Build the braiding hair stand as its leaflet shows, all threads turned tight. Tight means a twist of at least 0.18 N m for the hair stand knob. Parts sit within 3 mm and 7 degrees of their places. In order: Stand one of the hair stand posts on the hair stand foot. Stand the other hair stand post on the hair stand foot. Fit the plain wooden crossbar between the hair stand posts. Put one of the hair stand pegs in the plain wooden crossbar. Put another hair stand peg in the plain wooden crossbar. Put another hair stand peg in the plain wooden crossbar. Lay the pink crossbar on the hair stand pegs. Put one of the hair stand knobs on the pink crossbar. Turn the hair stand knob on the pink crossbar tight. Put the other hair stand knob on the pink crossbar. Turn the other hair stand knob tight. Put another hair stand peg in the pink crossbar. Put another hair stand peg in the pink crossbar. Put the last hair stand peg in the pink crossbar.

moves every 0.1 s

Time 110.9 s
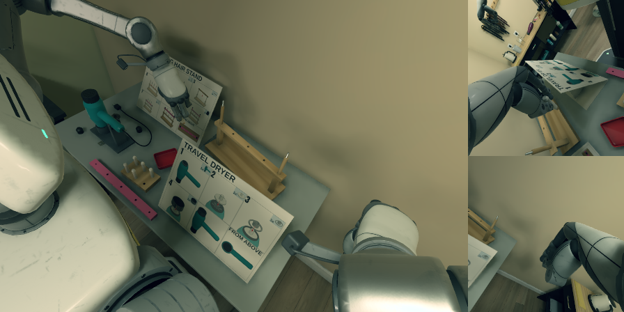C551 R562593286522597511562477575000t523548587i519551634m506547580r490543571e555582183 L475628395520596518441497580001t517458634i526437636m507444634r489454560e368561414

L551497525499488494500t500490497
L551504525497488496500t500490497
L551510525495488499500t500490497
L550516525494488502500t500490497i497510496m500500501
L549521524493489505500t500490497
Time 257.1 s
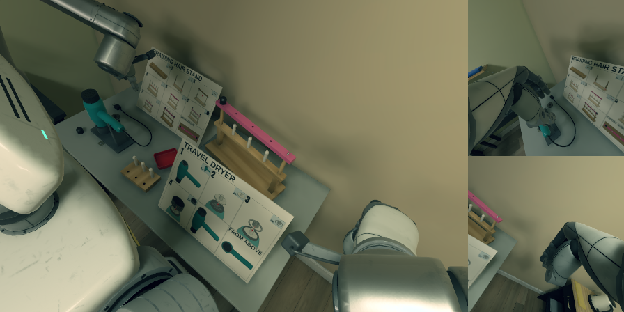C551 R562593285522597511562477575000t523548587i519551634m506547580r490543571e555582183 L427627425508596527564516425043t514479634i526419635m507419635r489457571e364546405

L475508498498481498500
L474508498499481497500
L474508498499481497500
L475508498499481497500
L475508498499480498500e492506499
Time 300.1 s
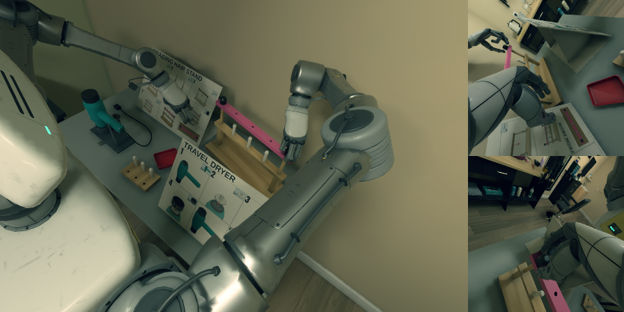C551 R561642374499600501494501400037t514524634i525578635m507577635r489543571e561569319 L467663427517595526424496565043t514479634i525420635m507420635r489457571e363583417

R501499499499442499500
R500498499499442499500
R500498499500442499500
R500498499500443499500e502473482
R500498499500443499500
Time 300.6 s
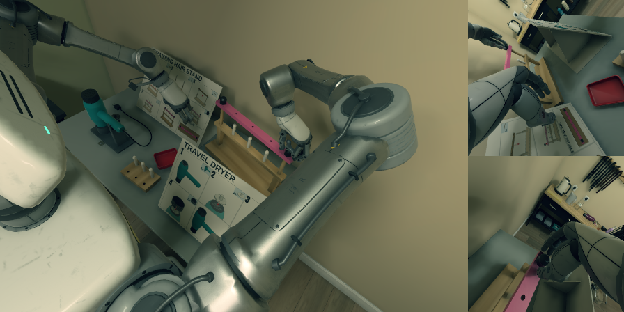C551 R562642374499600500582500443037t514524634i525578635m507577635r489543571e559554313 L467663427517595526424496565043t514479634i525420635m507420635r489457571e363583417

R500498499500444499500
R500499498501450499500
R499499498501459500500
R499499499501470500500
R500499499501480500500
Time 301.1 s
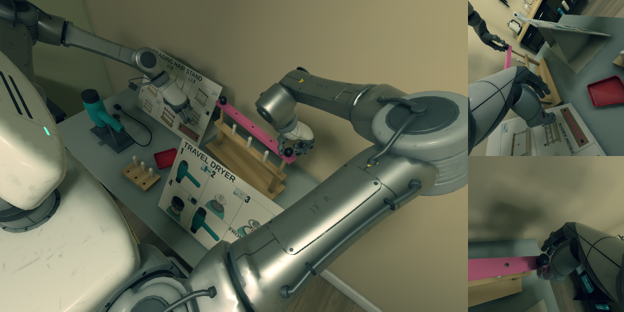C551 R562642374500600500598500520037t514524634i525578635m507577635r489543571e566548300 L467663426517595526424496565043t514479634i525420635m507420635r489457571e363583417

R500499499500490500500
hold
hold
R500499498501500500500
hold
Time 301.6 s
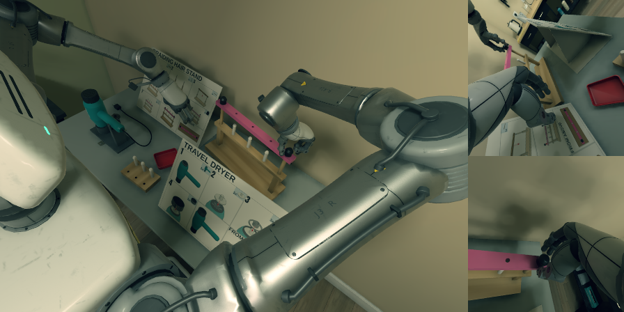C551 R562642374500600500596500529037t514524634i525578635m507577635r489543571e567548297 L467663427517595526424496565043t514479634i525420635m507420635r489457571e363583417

hold
Rt500503500i500498500m500498500
Rt501506500i500495500m500495500
Ri500495500
Rt501505500i500495500m500495500
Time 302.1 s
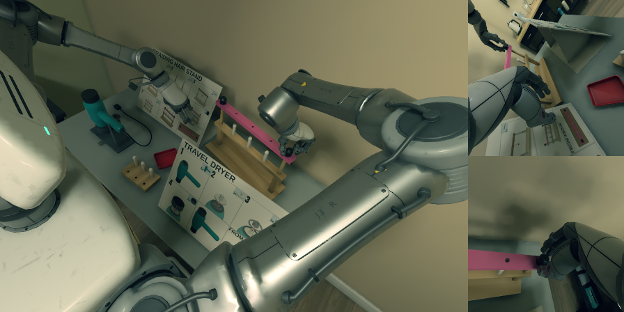C551 R562642374500600500596500529029t515528634i525573635m507573635r489543571e567548297 L467663427517595526424496565043t514479634i525420635m507420635r489457571e363583417

Rt501504500i500495500m500495500
Rt501504500i500495500m500495500
Rt501504500i500495500m500495500
Rt500499500i500499500m500495500
Rt500504499i500498499m500499499
Rt501512497i499495498m500497498r500500498
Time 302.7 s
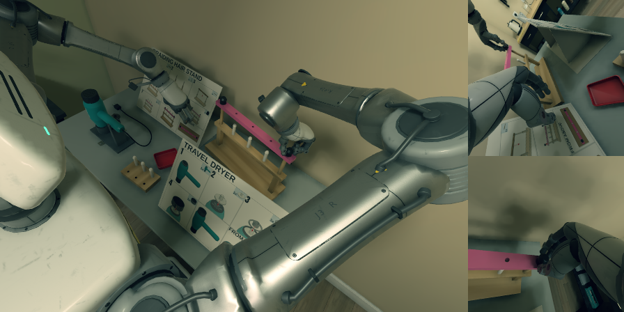C551 R562642374500600500596500529021t515530635i526568636m507567636r489543571e567547297 L467663427517595526424496565043t514479634i525420635m507420635r489457571e363583417

Rt502515496i499494498m499496498r500500497
Rt501511497r500500497
R500499498500502500500t501512497i499493498r500500497
R500499498500508500500t501512497m500495498r500500497e495500509
R500499498500517500500t501512496r500500497
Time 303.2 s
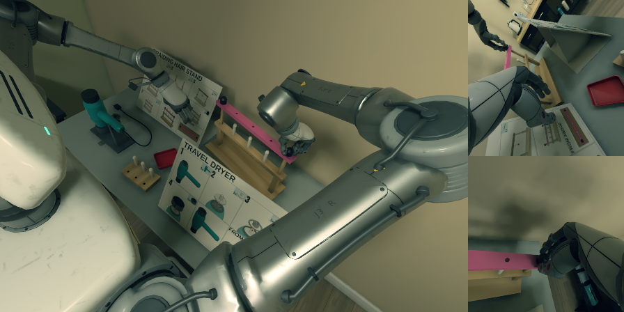C551 R562642374500600500597500524018t516533634i526568635m506567635r489543566e566547298 L467663427517595526424496565043t514479634i525420635m507420635r489457571e363583417

R500499499500528500500t501513496r500501497
R500499499500538500500t501513496r500501497
R500499499500547500500t501514496i498492498m500495498r500501497
R500499498500553500500t501516495m500494497
R500499498500556500500t501517495i498491497r500501498e488523530
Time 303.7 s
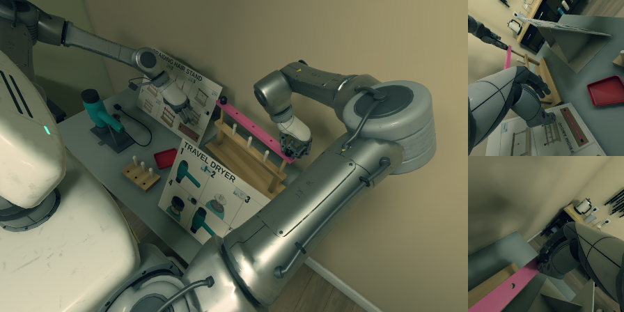C551 R562642374500600500589500455018t516533634i526568635m507566635r489545562e560553311 L467663427517595526424496565043t514479634i525420635m507420635r489457571e363583417

R500499498500557500500t501517495
R500499497500557500500t501517495r500502499
R500499497500556500500t501517495
R500499497501556500500t501517495
R501499498501557500500t501517495
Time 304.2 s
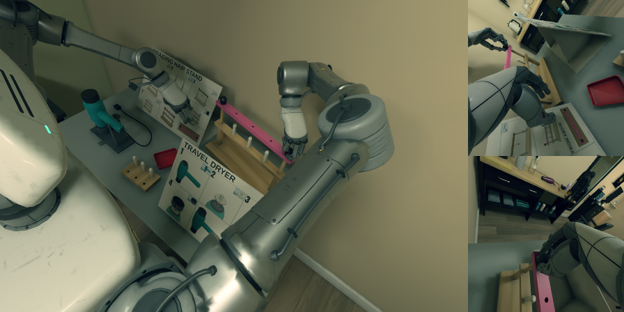C551 R561642374501600500510500400018t516533634i525568635m507566634r489547560e559566320 L467663427517595526424496565043t514479634i525420635m507420635r489457571e363582417

R501499497501557501500t501517495
R501499497501557501500t501517495e516521489
R500499497501557501500t501517495
R501499498501557500500t500517495
R501499498501557501500t500517495m500495498
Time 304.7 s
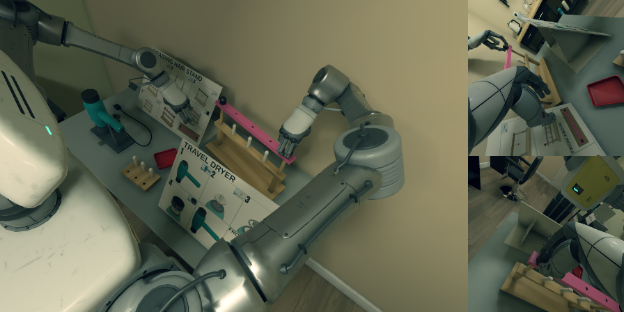C551 R561642374501600499421501439018t516533634i525568635m507566634r489547560e569575311 L467663427517595526424496565043t514479634i525420635m507420635r489457571e363583417

R501499498501557501500t500517495
R500499498502557501500t500517495e524492453
R500499498502557501500t500517495
R500499498502557500500t500517495
R501499498502557500500t500517495
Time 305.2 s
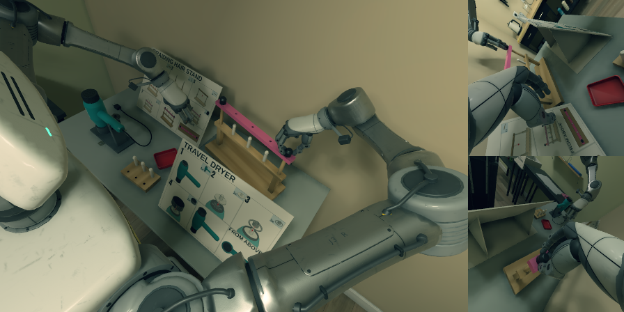C551 R561642374501600498406502535018t516533634i525568635m507566634r489547560e580570287 L467663427517595526424496565043t514479634i525420635m507420635r489457571e363583417

R501499498502557500500t500517495
R500499498503555500500t500517495
R499499499503549500500t500517495
R499499499502541500500t500517495
R499499499501530500500t500517495
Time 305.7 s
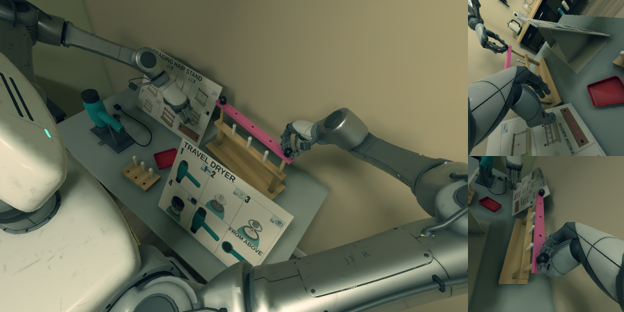C551 R561642374500600499470501595018t516533634i525568635m507566634r489547560e578552275 L467663426517595526424496565043t514479634i525420635m507420635r489457571e363583417

R500498499501520500500t500517495
R500499499501510499500t500517495
Rt499517495
Rt499517495
Rt499517495
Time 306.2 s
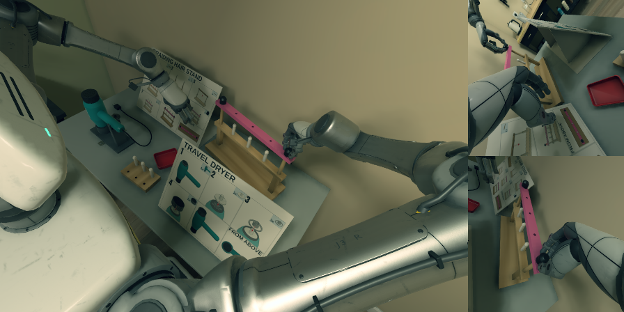C551 R562642374500600500488500599018t516533634i526568635m507566635r489547560e573544277 L467663427517595526424496565043t514479634i525420635m507420635r489457571e363583417

Rt499512497i499494499m500496499
R499499499500499500500t500503499i500498499m500499499
R499499499500497500500t500499500i500501500m500501500
R500499499500492500500
R500499498500486500500i500501500m500501500
R500499498500477500500t500500499i500501500m500501500
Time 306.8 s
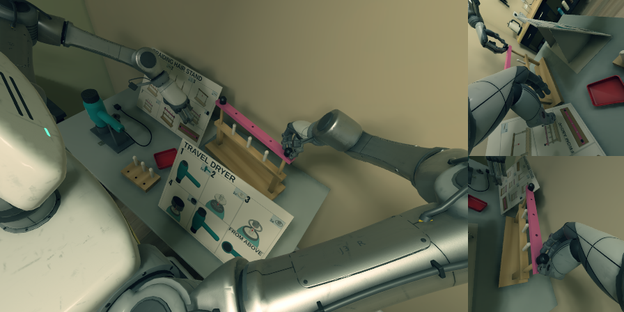C551 R561642374501600500477501597022t515531634i526569635m507568635r489547560e576549276 L467663427517595526424496565043t514479634i525420635m507420635r489457571e363583417

R499499498500467500500t500497500i500503500m500504500
R500499498500455501500t499493500i500507500m500509500r500498503
R500499498500447501500t499492500i500507500m500509500r500497507
R500499499500444501500t499496500r500497507e500533539
R499499500500443501500r500499506
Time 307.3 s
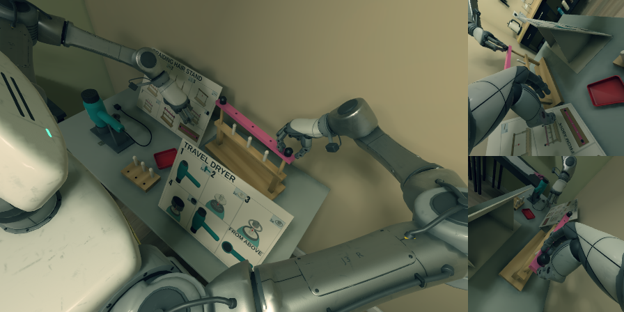C551 R562642374501600500414501551038t514523634i526577635m507578635r489544566e582569281 L467663426517595526424496565043t514479634i525420635m507420635r489457571e363583417

R498499499499443501500i500501500r500500504
R498500498499442500500r500500503
R499500499499442499500
R499500499499443499500r500500501
R499499498498443498500
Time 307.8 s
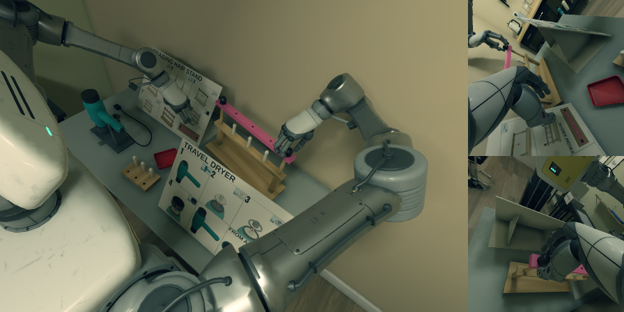C551 R561642374499600502412500453038t514524634i526578635m507578635r489543571e572576306 L467663427517595526424496565043t514479634i525420635m507420635r489457571e363583417

R499499498499443498500e469493542
R499498499499443498500
R500498498499442498500
R500498498499442498500
R501499498499442498500
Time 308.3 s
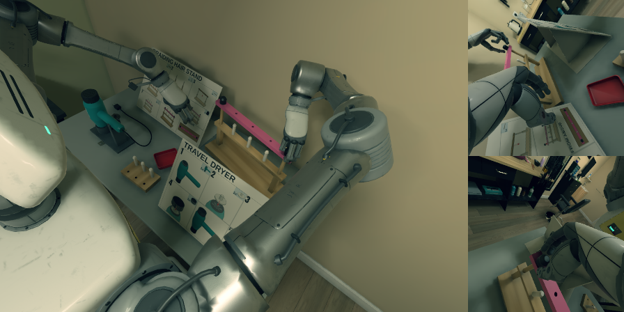C551 R561642374499600501494501400038t514524634i526578635m507578635r489543571e561569319 L467663427517595526424496565043t514479634i525420635m507420635r489457571e363583417

R501498499500443498500
R500498499500443498500
R500498499500443498500e497471488
R500498499500442499500
R501498499500443499500
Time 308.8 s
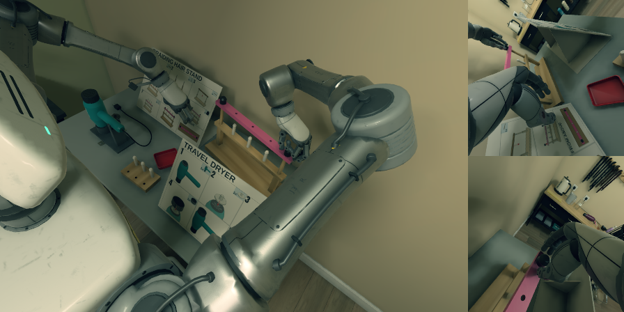C551 R562642374499600500582500443038t514524634i526578635m507578635r489543571e560555313 L467663427517595526424496565043t514479634i525420635m507420635r489457571e363583417

R500498499500445499500
R500498498500451500500
R500498498501459500500
R500499498501470500500
R499499499501480500500
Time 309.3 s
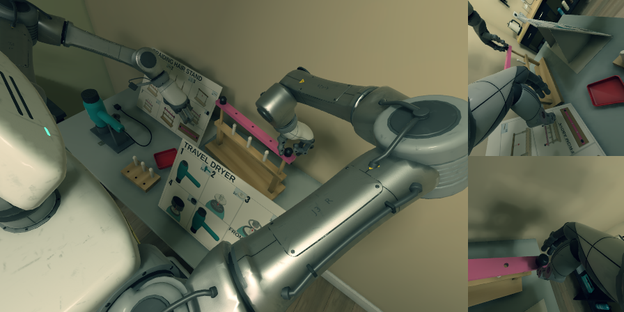C551 R562642374500600499598500520038t514524634i526578635m507578635r489543571e567549299 L467663426517595526424496565043t514479634i526420635m507420635r489457571e363583417

R499499499501490500500
hold
hold
R500499498500500500500
Rt501504500i500497500m500497500
Rt501505500i500496500m500496500
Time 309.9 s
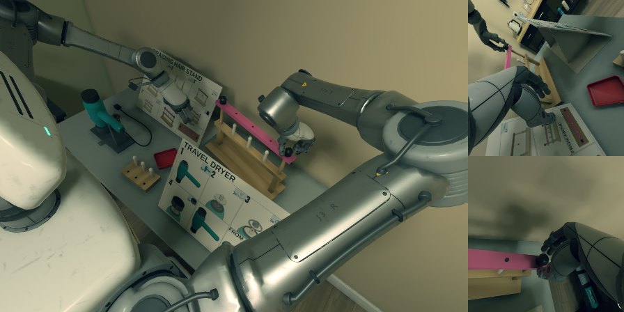C551 R562642374500600500596500529034t514526634i526576635m507577635r489543571e568549297 L467663427517595526424496565043t514479634i525420635m507420635r489457571e363583417

Ri500496500
Rt501504500i500496500m500496500
Rt501503500i500496500m500496500
Rt501504500i500496500m500496500
Rt501504500i500496500m500496500
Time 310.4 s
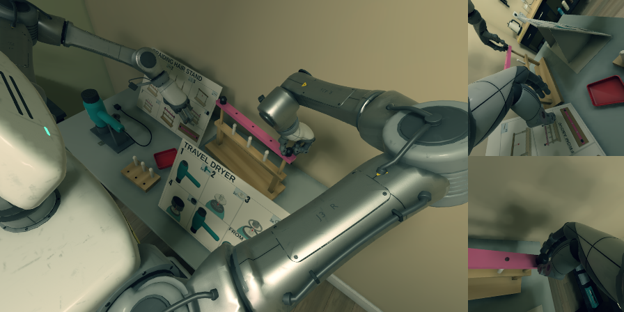C551 R562642374500600500596500529023t515531634i526570635m507571635r489543571e568549297 L467663427517595526424496565043t514479634i525420635m507420635r489457571e363583417

Rt500499500i500496500m500496500
Ri500501500m500496500
Rm500496501
Rm500496500
Rt500502500i500499500m500500499
Rt501508498i499496499m500499498r500500499
Rt501509498i499495499m500498499r500500497
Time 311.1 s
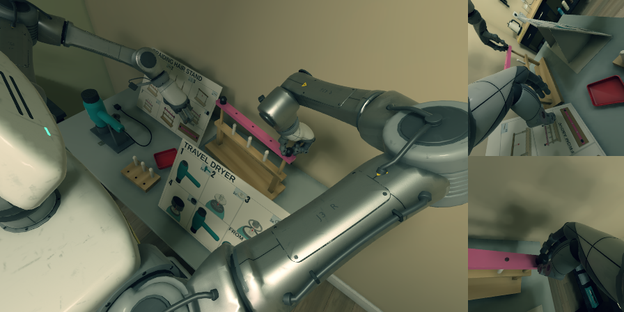C551 R562642374500600500596500529020t515531634i526569635m507567635r489543571e568549297 L467663427517595526424496565043t514479634i526420635m507420635r489457571e363583417

R500499499500505500500t500507498m500497499e496500507
R500499499500512500500t500508498i500495499m500496498r500500497e493500512
R500499499500523500500t500509498m500495498r500500497
R500499499500533500500t500511497i499494498r500500497
R500499498500543500500t501512497m500494498r500500497
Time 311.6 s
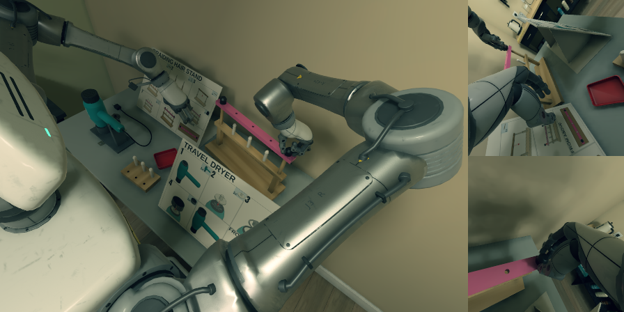C551 R562642374500600500600500491019t515532634i526568635m507566635r489544566e564549304 L467663427517595526424496565043t514479634i525420635m507420635r489457571e363583417

R500500498500551500500t501514496i498493498r500501497
R500499498500555500500t501516495m499493497r500501497
R500499498500557500500t501516495i499493498r500501497
R501500497500557500500t501516496i499492498r500501498e493527524
R500500497500557500500t501515496
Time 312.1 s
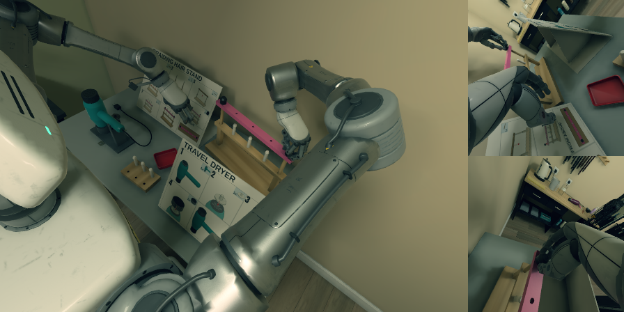C551 R561642374500600500548500412018t516532634i526568635m506565634r489545561e559560317 L467663427517595526424496565043t514479634i525420635m507420635r489457571e363583417

R500499497500557500500t500515496r500501499e496522515
R500499497500557501500t500516496r499501499
R501499498500556501500t500516495m500494498
R501500498501557501500t500516495
R501500497501557500500t500516496
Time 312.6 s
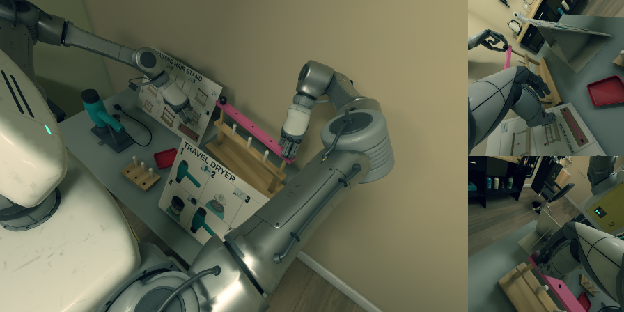C551 R561642374501600500451501413018t516532634i526568635m506565635r488546560e562571318 L467663427517595526424496565043t514479634i525420635m507420635r489457571e363583417

R501500497500557501500t500515496e522513475
R501500497500557501500t500515496
R501500497501557501500t500516495
R501500497501557501500t500516495
R501500497501557501500t500516495
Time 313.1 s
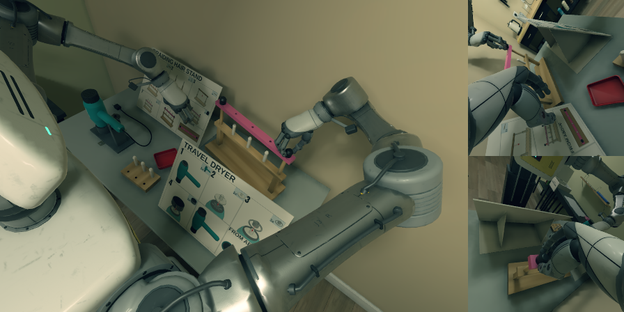C551 R561642374501600499400501495018t516533634i526568635m506565635r488546560e575572300 L467663427517595526424496565043t514479634i525420635m507420635r489457571e363583417

R500499498502557501500t499515495
R500499498502557501500t499515495
R501499498502557501500t499515495
R501499498502557500500t499515495m501495498
R500499498502553500500t499515495
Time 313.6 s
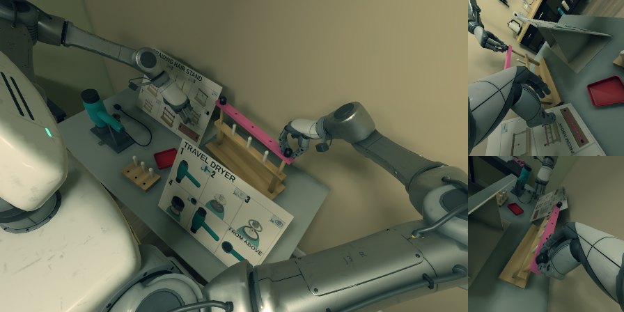C551 R562642374500600499443501582018t516532634i526568635m507565635r488546560e582562277 L467663426517595526424496565043t514479634i525420635m507420635r489457571e363583417

R499499499502546500500t499515495
R499499499501535500500t499515496
R499499499501525500500t499516496
R500499499501515500500t499516496
R500499498501507499500t499516495
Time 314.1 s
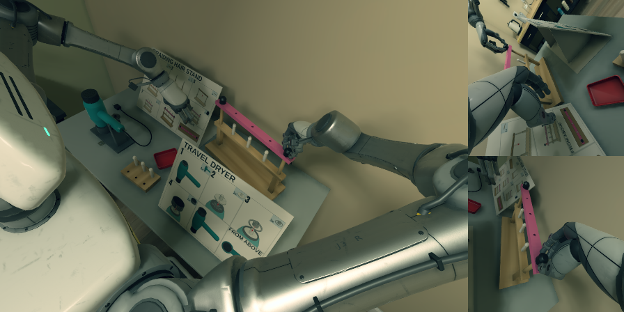C551 R561642374499600500488500599018t516532634i526568635m507565635r488546560e574545277 L467663427517595526424496565043t514479634i525420635m507420635r489457571e363583417

R500499498500502499500t499516495
Rt499516495
Rt499515496
R499499499500499500500t499507498i499496499m500498499
R499499499500498500500t500499500i499500500m500500501
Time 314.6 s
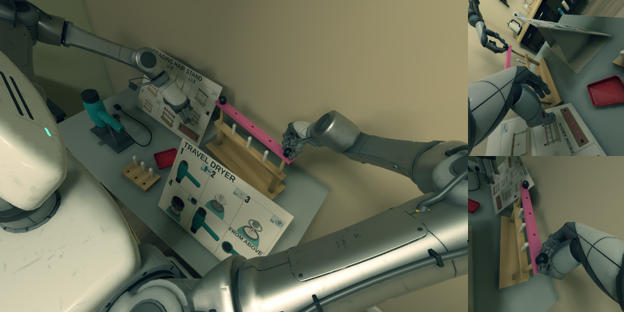C551 R561642374500600500487500599019t515532634i526568635m507565635r488546560e573544277 L467663427517595526424496565043t514479634i525420635m507420635r489457571e363583417

R500499499500495500500i500501500m500501500
R500499499500490500500i500501500
R499500498500481500500t500501500i500501500m500501500
R500500498500472500500t500499500i500502500m500502500
R500500498500461500500t499496500i500505500m500507500r500500501
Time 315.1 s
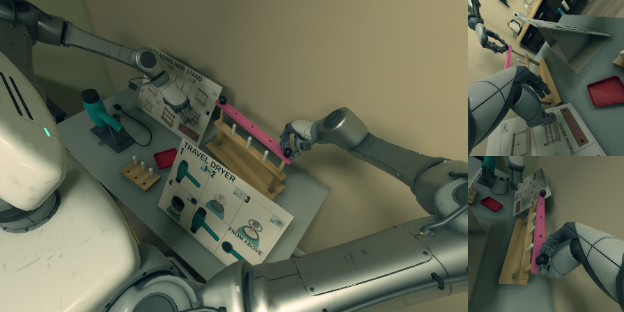C551 R561642374501600499456501590024t515529634i526570635m507568635r488546560e579554275 L467663427517595526424496565043t514479634i525420635m507420635r489457571e363583417

R501500499500451501500t499492499i500508500m500513499r500498505
R500500499500444501500t499494500m500509500r501497507e505540532
R499500499500443501500t500498500r501498507
R498499499500443500500r501499506
R498500498499443500500r500500504
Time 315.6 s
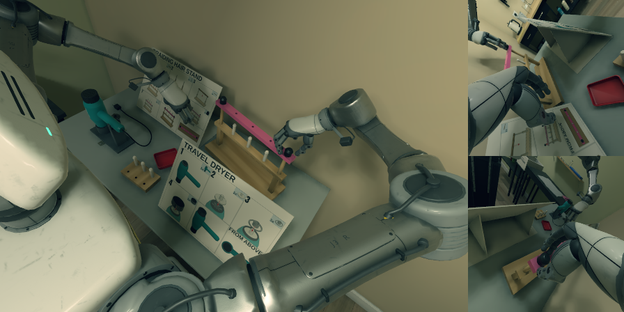C551 R561642374500600501401500513038t514524634i526578635m507578635r490543570e581572289 L467663427517595526424496565043t514479634i525420635m507420635r489457571e363583417

R499499498498442500500
R499499499498442499500e470508559
R499499499499443499500
R499499499499443498500
R499499498499443498500
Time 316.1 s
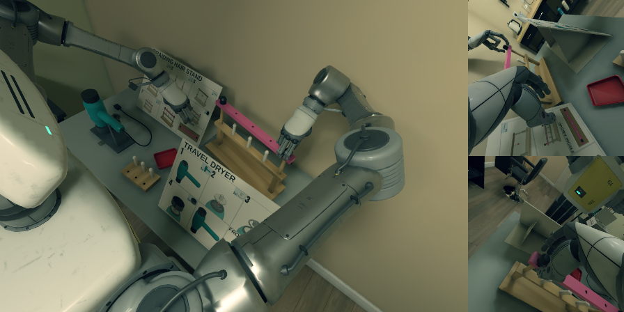C551 R561642374499600501438500422038t514524634i526578635m507578635r489543571e568575313 L467663427517595526424496565043t514479634i525420635m507420635r489457571e363583417

R500499498499442498500
R500499498499442498500
R500499499499443498500e480476514
R501498499499443498500
R501498498500442498500
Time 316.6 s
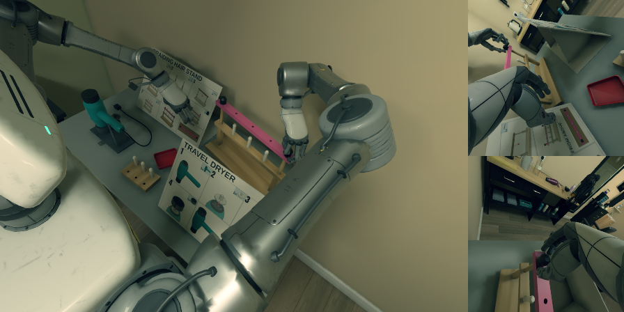C551 R561642374499600500534500406038t514524634i526578635m507578635r489543571e559564319 L467663427517595526424496565043t514479634i525420635m507420635r489457571e363583417

R500498498500442498500
R500498499500443499500
R501498499500443499500
R501498499500443499500
R500498499501447499500e511481471
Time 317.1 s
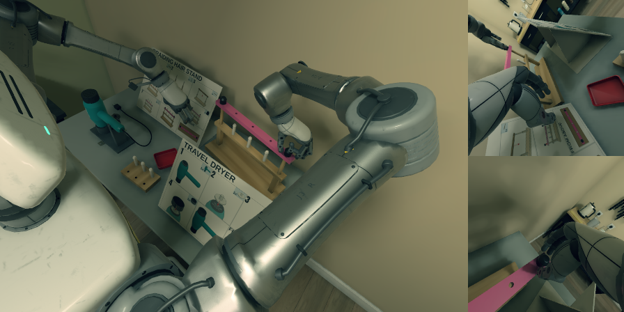C551 R562642374500600499598500480038t514524634i526578635m507578635r489543571e561552309 L467663427517595526424496565043t514479634i525420635m507420635r489457571e363583417

R499498499501454500500
R499498499501464500500
R500499499501474500500
R500499499501485500500
hold
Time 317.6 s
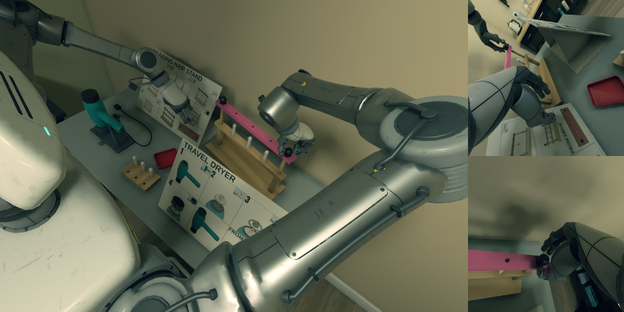C551 R562642374500600500596500529038t514524634i526578635m507578635r489543571e567548298 L467663427517595526424496565043t514479634i525420635m507420635r489457571e363583417

hold
R500499498500500500500t500501500i500498500m500498500
Rt501504500i500495500m500495500
Ri500495500
Rt501504500i500495500m500495500
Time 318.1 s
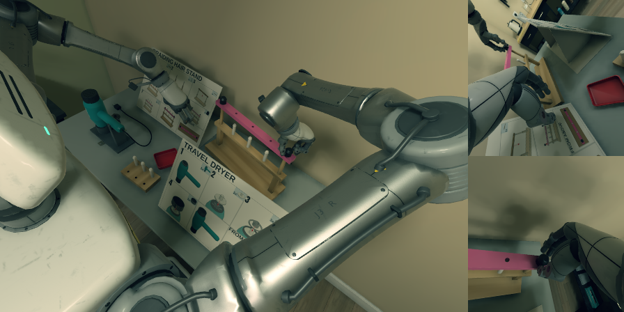C551 R562642374500600500596500529029t515528634i526572635m507573635r489543571e567547297 L467663427517595526424496565043t514479634i525420635m507420635r489457571e363583417

Rt501503500i500495500m500495500
Rt500503500i500495500m500495500
Rt501503500i500495500m500495500
Rt501504500i500495500m500495500
Rt500499500i500499500m500495500
